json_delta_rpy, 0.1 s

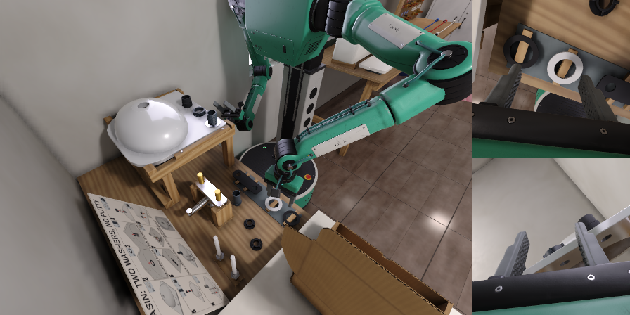R 359 -100 201, 58 -15 80, 23 -91 -34, 58. L 500 411 110, 0 -1 -100, 24 -97 1, 71. Base. Camera 879 667 751, -43 -56 -70, -76 65 -5

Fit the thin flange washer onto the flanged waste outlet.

{"right": {"position": {"x": -0.3, "y": 2.9, "z": -5.4}, "rotation": {"roll": -5.1, "pitch": -2.5, "yaw": -3.1}}, "left": {"position": {"x": -6.3, "y": 13.6, "z": -14.4}, "rotation": {"roll": 0.2, "pitch": 0.1, "yaw": 0.4}}}
